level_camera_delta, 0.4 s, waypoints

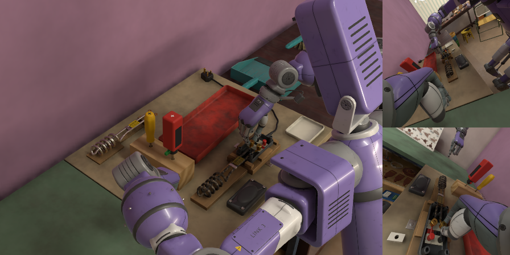R 210 1023 1171, 1 100 0, -84 1 -54, 0, tips 15 38 124, 15 62 125, 7 43 71, -10 40 63. L -38 945 829, 0 100 0, -49 0 -87, 0, tips 21 -44 80, 17 -46 124, 6 -44 75, -10 -40 66. Base. Camera 1926, 1 64 77, 100 -2 0

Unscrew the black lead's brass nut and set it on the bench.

R499500498499403501500t501513495i502487496m500500495r500500495 L500500500500500500500t500500499i499499501m500500501r500500501 B499500500
